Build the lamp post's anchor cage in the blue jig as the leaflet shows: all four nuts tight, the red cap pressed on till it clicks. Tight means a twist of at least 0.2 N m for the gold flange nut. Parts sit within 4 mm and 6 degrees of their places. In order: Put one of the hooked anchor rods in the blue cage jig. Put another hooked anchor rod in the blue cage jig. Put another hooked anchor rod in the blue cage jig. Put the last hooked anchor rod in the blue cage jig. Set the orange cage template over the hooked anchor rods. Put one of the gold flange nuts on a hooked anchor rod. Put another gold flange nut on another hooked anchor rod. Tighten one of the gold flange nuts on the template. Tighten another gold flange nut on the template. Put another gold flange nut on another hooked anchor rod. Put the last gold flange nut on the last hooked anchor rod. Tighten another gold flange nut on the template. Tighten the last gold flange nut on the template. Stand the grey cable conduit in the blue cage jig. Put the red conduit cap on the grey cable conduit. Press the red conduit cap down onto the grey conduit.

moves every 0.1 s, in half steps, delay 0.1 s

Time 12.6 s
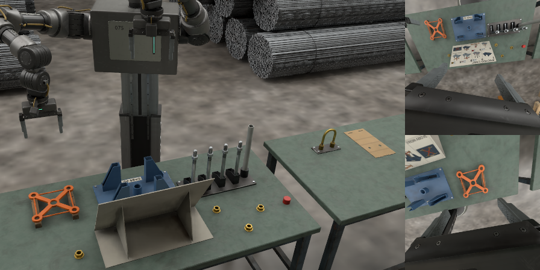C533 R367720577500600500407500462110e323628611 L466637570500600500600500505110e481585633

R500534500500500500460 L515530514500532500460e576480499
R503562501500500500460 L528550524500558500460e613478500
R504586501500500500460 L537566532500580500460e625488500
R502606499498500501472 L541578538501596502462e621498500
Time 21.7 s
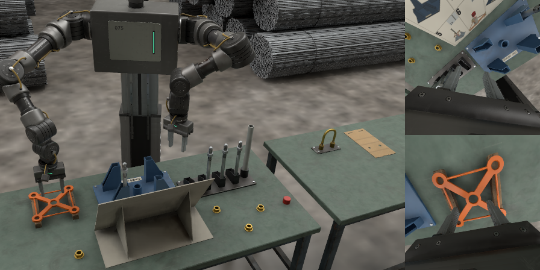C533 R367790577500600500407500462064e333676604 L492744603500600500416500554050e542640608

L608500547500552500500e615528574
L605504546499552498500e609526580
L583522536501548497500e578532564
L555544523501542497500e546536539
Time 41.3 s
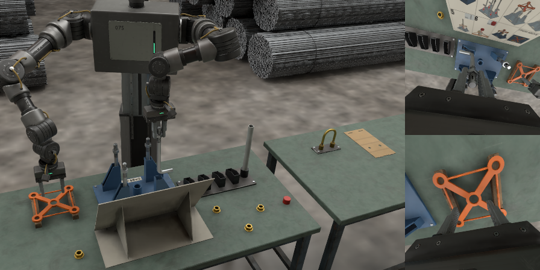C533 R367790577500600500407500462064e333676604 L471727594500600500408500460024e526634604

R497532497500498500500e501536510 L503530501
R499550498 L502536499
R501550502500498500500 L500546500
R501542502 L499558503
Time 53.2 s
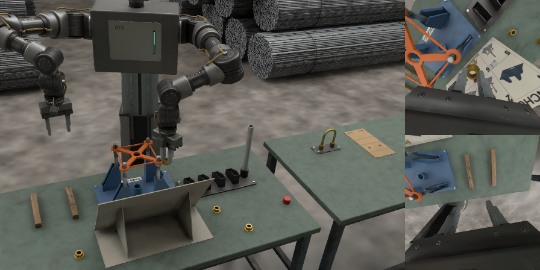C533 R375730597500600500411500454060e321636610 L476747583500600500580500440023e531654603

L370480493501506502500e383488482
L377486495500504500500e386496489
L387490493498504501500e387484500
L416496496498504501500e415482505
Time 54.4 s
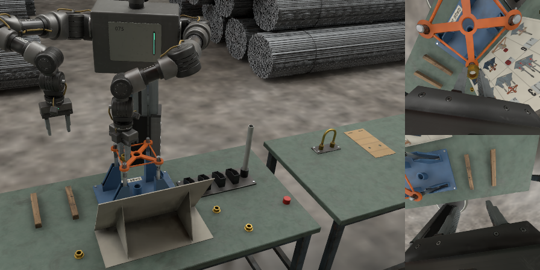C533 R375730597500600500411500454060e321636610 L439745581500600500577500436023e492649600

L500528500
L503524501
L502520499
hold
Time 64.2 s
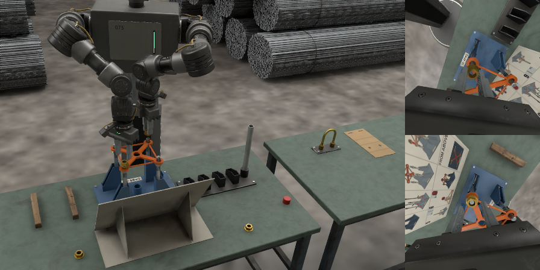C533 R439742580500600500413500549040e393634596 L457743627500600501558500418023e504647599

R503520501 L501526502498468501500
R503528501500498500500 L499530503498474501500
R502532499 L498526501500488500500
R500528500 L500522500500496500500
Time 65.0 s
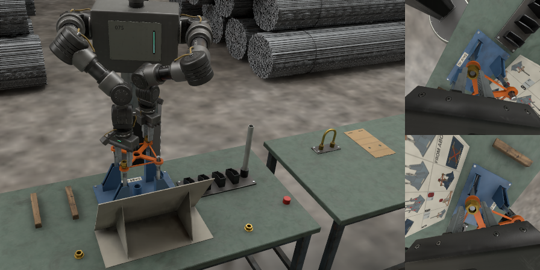C533 R439751580500600500412500548031e394641595 L457751627500600500571500430023e503655599

hold
hold
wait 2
R500500500500550500500e480530492 L501504502500550500500
R500500500500598500500 L501504502500598500500
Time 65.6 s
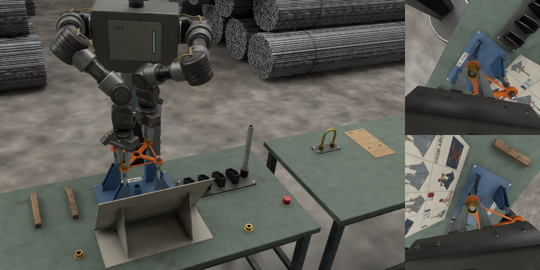C533 R439751580500600500415500552023e394641595 L457751627500600500568500426023e503655599

R500500500500616500500 L501504502500616500500e493492498
R501500502500618500500 L501504502500618500500
R501500502500616500500 L501504502500620500500
R502500499502618499500 L501502502500622500500
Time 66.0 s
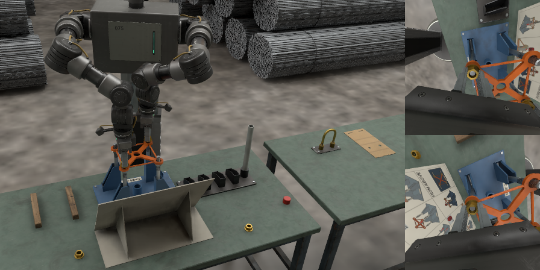C533 R439751580500600499485501599023e389649594 L457751627500600500488500401023e502654599

R502500499502618499500e493520498 L501502502500618500500e494496500
R501500502502620499500 L501502502500620500500
R501500502500618500500 L501502502500620500500e494494500
R501500502500618500500e493526498 L500502500500620500500
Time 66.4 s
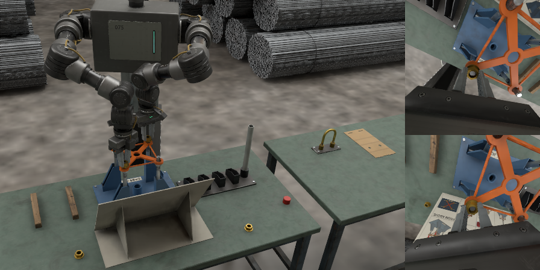C533 R439751580500600499568500574023e386654593 L457751627500600500415500447023e502653599

R501500502502616499500e499508498 L500502500500618500500
R501502502502618499500e500502500 L500502500501618502500
R500502500500620500500e503494501 L500502500501620502500
R501502502500620500500 L500502500501620502500
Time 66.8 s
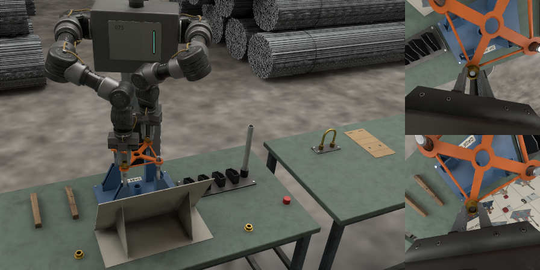C533 R439751580500600500600500494023e385657593 L457751627500600500405500532023e501651599

R501502502502618499500e498500501 L500502500501618502500
R500502500502618499500e502498499 L498502501501618502500
R500502500502616499500e500498500 L499502503501618502500
R501502502502618499500e498500501 L499502503501618502500
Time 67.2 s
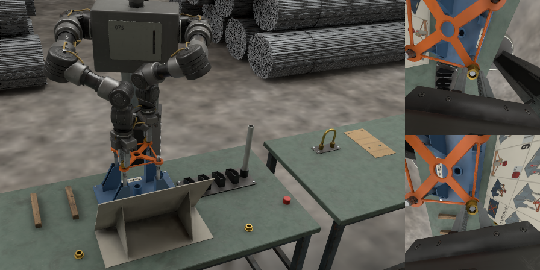C533 R439751580500600499559499419023e385657593 L457751627500600500465500594023e500650599

R501502502502620499500e498502501 L498502501501620502500
R501502502503618501500e504502501 L498500501500620500500
R501502502503620501500e504504501 L499500503500620500500
R501502502502618499500e500500500 L501500502501618502500
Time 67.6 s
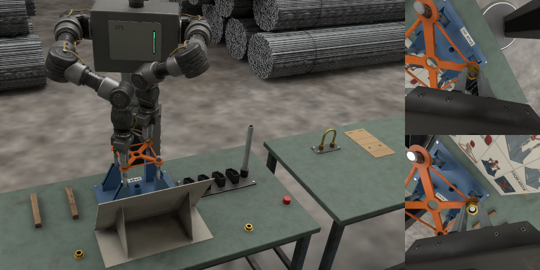C533 R439751580500600500474499403023e386657593 L457751627501600500552500586023e499648599

R501502502502618499500 L501500502501618502500
R501502502502610499511 L501500502500610500511e496492501
R501502502502570499500e496518499 L498500501502570499500
R499500503500526500500 L498500501502526499500
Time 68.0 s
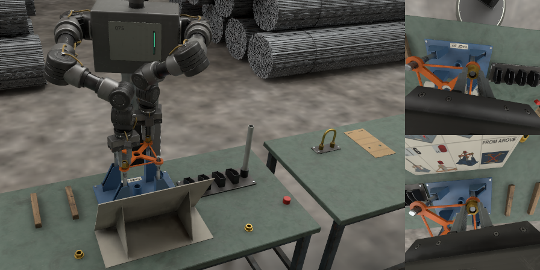C533 R439752580500600500411500453032e385660593 L457751627500600500598500521023e498647599

R500498500 L501500502
R500500500500492500500 L503500501498492501500
R500500500502450499500 L502500499498450501500
R500500500500408500500 L500500500500408500500
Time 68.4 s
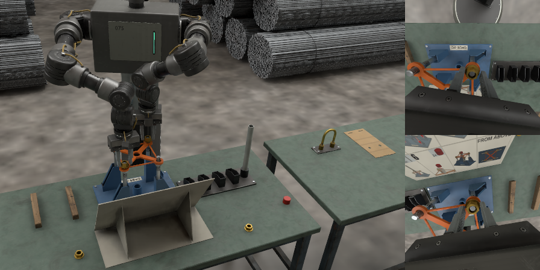C533 R439752580500600500412500452034e385660593 L457751627500600500597500523034e498647599

R500500500500388500500e508470499 L498500501500388500500e499504498
R501500502500384500500 L500500500500384500500
R500498500500384500500 L500500500500384500500
R500500500500382500500e513466502 L500500500500382500500
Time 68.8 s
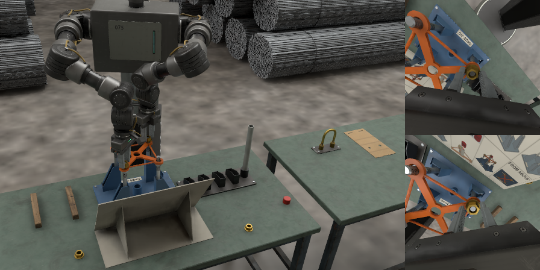C533 R439752581500600500476500403034e387655593 L457751627500600500549500587034e499648599

R500500500500384500500 L500500500500384500500
R500500500500386500500 L500500500500386500500e500500500
R500498500500386500500 L500500500500386500500
R498498501500384500500 L500500500500384500500
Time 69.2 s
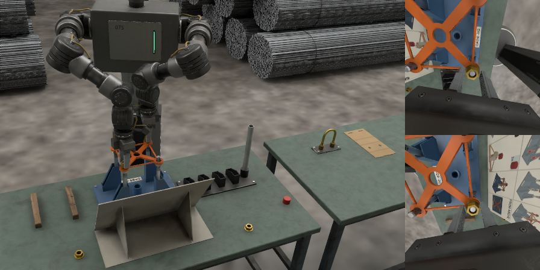C533 R439752580500600500559500419034e390648594 L457751627500600500465500594034e500649599

R498500501500382500500 L501500502500382500500
R500500500500384500500e505488502 L500500500500382500500
R502498499502386499500e500502500 L500500500499386498500
R500500500502384499500e497508499 L500500500499384498500
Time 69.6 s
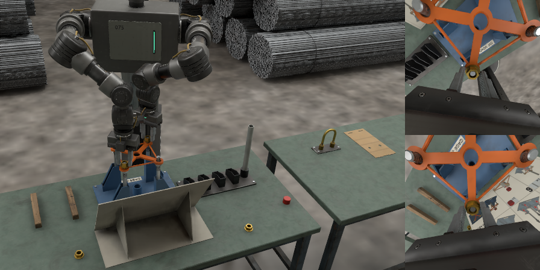C533 R439752580500600500600500494034e392644595 L457752627500600500405500533034e501651599

R498500501499384498500 L498500501500384500500
R498500501499386498500e500498500 L498500501500386500500e501502502
R501498502500384500500e497506499 L501498502500384500500
R503500501500384500500e500502500 L500500500500384500500
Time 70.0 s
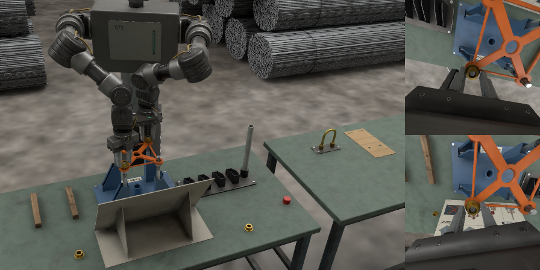C533 R439752580500600500569500572034e392643595 L457751627500600500414500449034e502652599

R500500500500382500500e503496501 L500500500500382500500
R500500500500382500500e500500500 L500500500500382500500
R500500500500386500500e497502499 L500500500500386500500
R500500500500384500500e500500500 L500500500500384500500
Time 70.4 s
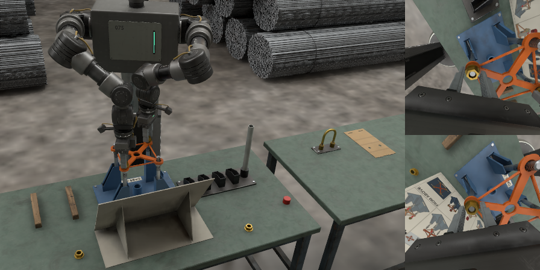C533 R439752580500600500489500599034e392644595 L457751627500600500484500401034e502653599

R500500500500384500500e500502500 L500500500500384500500
R500500500500394500466 L501500502502394499466
R500500500502432499500 L501500502502432499500
R500500500500474500500 L500500500500474500500
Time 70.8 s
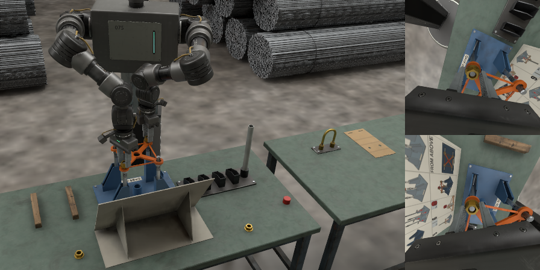C533 R439752580500600500421500561026e393643595 L457751627500600500560500420031e503655599

hold
hold
hold
hold
R500500500500550500500 L500500500500550500500
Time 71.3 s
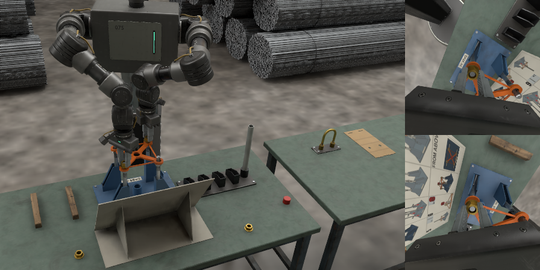C533 R439752580500600500418500557023e393642595 L457751627500600500564500423023e503655599

R500500500500598500500 L500500500500600500500
R500500500500614500500 L500500500500616500500e495488498
R499500503500618500500 L498500501498618501500
R499500503500620500500 L498500501498618501500
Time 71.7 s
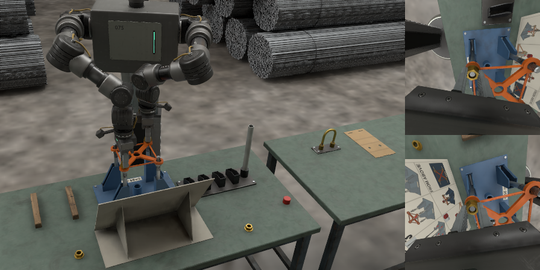C533 R439752580500600500473500596023e390647594 L457752627500600501499501400023e503654599

R501500502502616499500 L498500501500618500500
R501500502502616499500e491522499 L498500501500618500500e496492501
R501500502502618499500e490528497 L499500503501618502500
R501500502502618499500 L499500503501618502500
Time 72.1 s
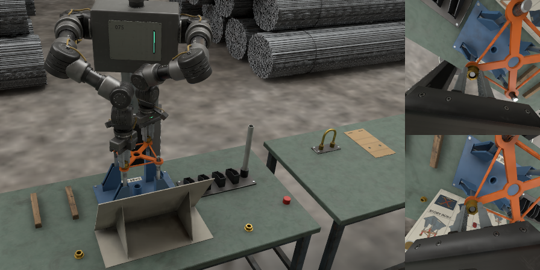C533 R439752580500600499557500582023e387653593 L457752627501600500422501437023e501653599

R501500502502618499500e492518501 L501500502499618503500
R501500502500616500500 L501500502499616503500
R501500504500616500500e502502499 L501500502501618502500e498492501
R501500502502616499500e502494499 L499500503500618500500
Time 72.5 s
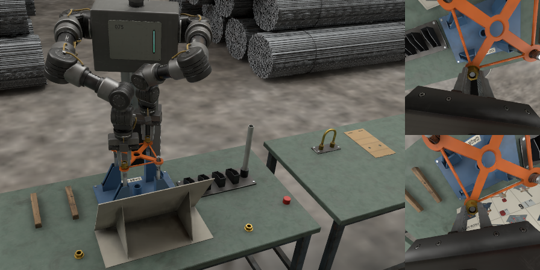C533 R439752580500600499600500506023e385658593 L457752627500600500402500521023e501652599

R501500502502616499500e502500499 L501500502500618500500
R501500502502618499500e502498499 L501500502501618502500
R501498502502616499500e501502497 L501500502501618502500
R501498502500618500500e500498500 L501500502501618502500
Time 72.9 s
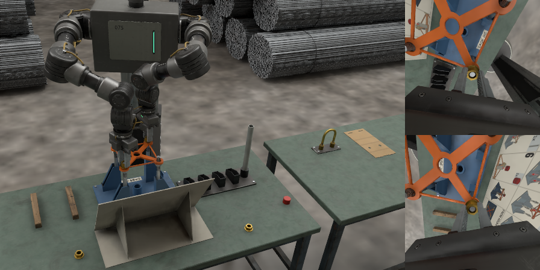C533 R439752580500600500569500428023e386657593 L457752627500600500455500589023e499650599

R501498502500620500500e500500500 L500500500500620500500
R501498502502616499500e500498500 L500500500500618500500
R501498502502616499500e502496499 L500498500500616500500
R501498502502616499500e501502497 L500498500500616500500
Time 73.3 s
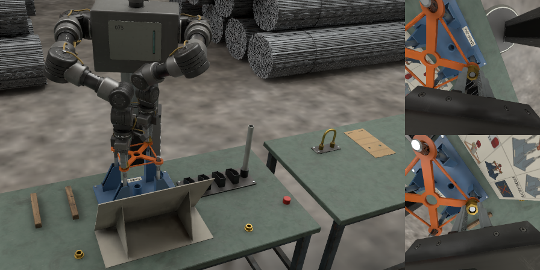C533 R439752580500600499488499401023e385657593 L457752627500600500541500591023e499648599

R501498502502618499500e501502497 L500498500501620502500
R501498502502618499500e496504501 L500498500501620502500
R501498502502612499511 L500498500500610500511
R501498502502570499500 L499498503498568501500
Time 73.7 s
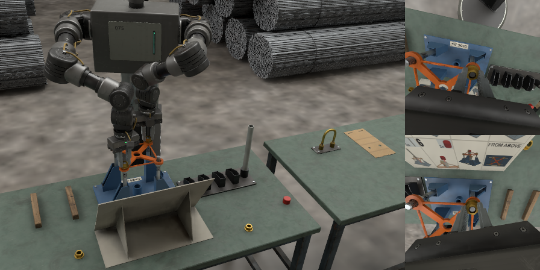C533 R439752580500600499415500447023e385658593 L457752627500600500597500526023e498647599

L498498501500524500500
R500500500500504500500 L500500500
R500500500500492500500 L502500499500492500500
R500500500500450500500 L502500499500450500500
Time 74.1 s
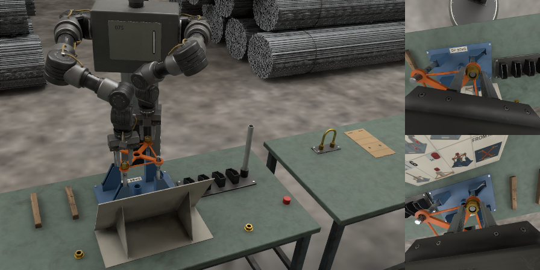C533 R439752580500600500407500464034e385660593 L457752627500600500600500506034e498646599

R500500500500408500500e508476499 L500500500500408500500
R501500502500388500500 L501500502500388500500e500502500
R501500502500384500500 L501500502498384501500
R500500500500384500500 L498500501498384501500
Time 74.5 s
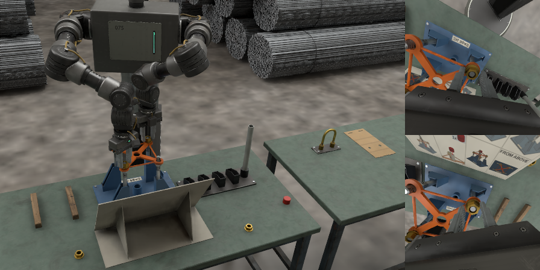C533 R439752580500600500449500414034e386656593 L457751627500600500574500567034e498647599

R498502501500384500500 L498502501500384500500
R500498500500384500500e511470502 L500500500500384500500
R500498500500384500500 L500500500500382500500
R500498500500384500500e517466505 L502498499500384500500e503504501
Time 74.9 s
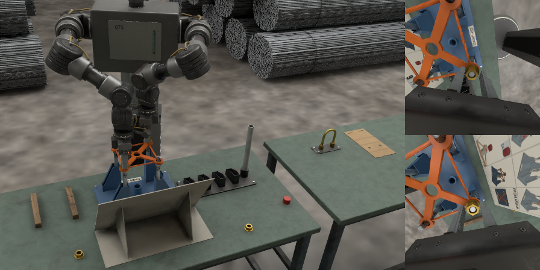C533 R439752580500600500534500406034e389650594 L457752627500600500496500600034e499650599

R500498500500384500500 L500498500500384500500
R500500500500384500500e510484503 L501500502500384500500
R498500501502384499500e500498500 L501500502500384500500
R500500500502384499500e500498500 L500500500500384500500
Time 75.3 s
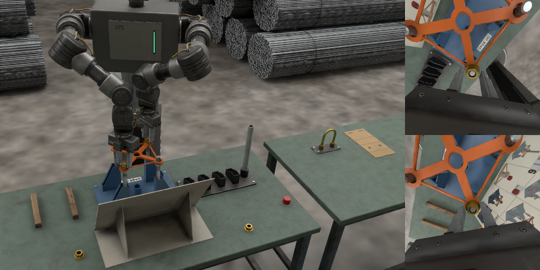C533 R439752581500600500594500466034e392644595 L457752627500600500421500561034e501651599

R500500500499386498500e503498501 L497500499499386498500
R500500500499384498500e496500499 L500500500499384498500
R498500501500384500500e500502500 L501500502500384500500
R498500501500384500500e500500500 L500500500500384500500
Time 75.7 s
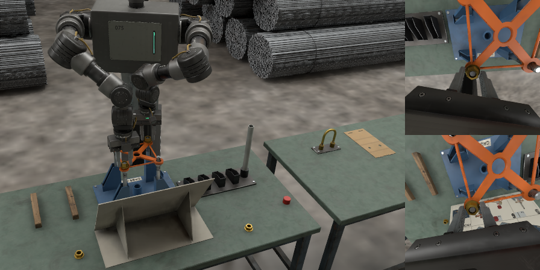C533 R439752580500600500587500549034e392644595 L457752627500600500402500479034e501652599

R500500500500384500500e500500500 L500500500500384500500
R500500500500386500500e500498500 L500500500500386500500
R500500500500384500500e500500500 L500500500500384500500
R500500500500384500500e497504499 L500500500500384500500
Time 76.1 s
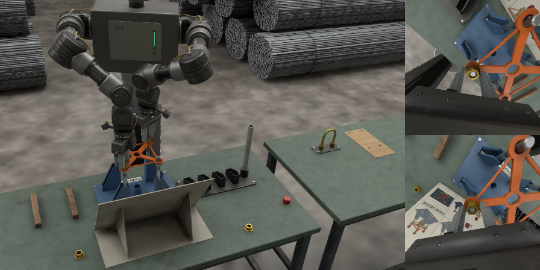C533 R439752580500600500518500598034e392644595 L457752627500600500453500412034e502654599

R501500502500384500500e500500500 L499500503500384500500
R500498500499386498500e503496501 L500500500500386500500
R500498500502394499466e493504498 L500500500500394500466
R500500500500432500500 L500498500500432500500
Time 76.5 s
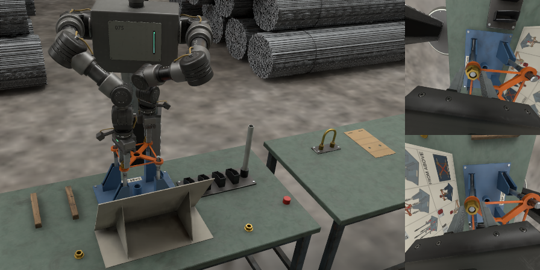C533 R439752580500600500437500577034e392644595 L457752627500600500537500407034e503655599

R500502500500476500500 L500500500500476500500
hold
L501500502
hold
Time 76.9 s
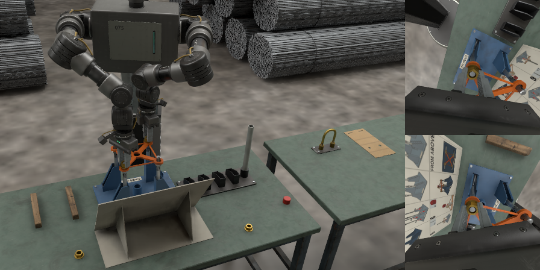C533 R439752580500600500422500563023e392645595 L457752627500600500555500417023e503656599

hold
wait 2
R501498502500548500500 L500500500502550499500
R501498502500598500500e490510497 L500500500502598499500e494490500
R501498502500616500500e478532493 L500500500500616500500
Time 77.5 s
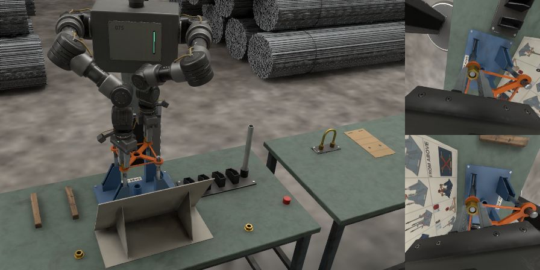C533 R439752580500600500440500580023e391646594 L457752627500600500532500405023e503656599

R501498502500616500500 L501500502500618500500
R501498502500618500500 L499500503500620500500
R501498502502616499500 L499500503498618501500
R501498502502616499500 L501500502498618501500e493494498
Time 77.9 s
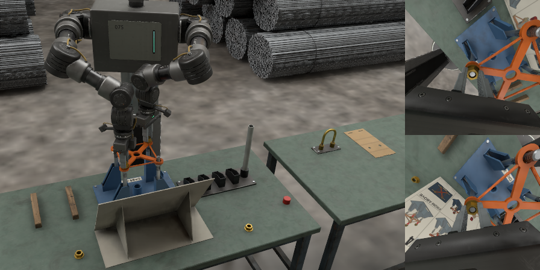C533 R439752580500600499523501597023e388653593 L457752627500600500448501415023e502654599

R501498502500618500500 L501500502500620500500
R501498502500616500500e497510499 L501500502500618500500e495492498
R501498502502616499500 L501500502500618500500
R501498502502618499500e498496501 L501500502500620500500
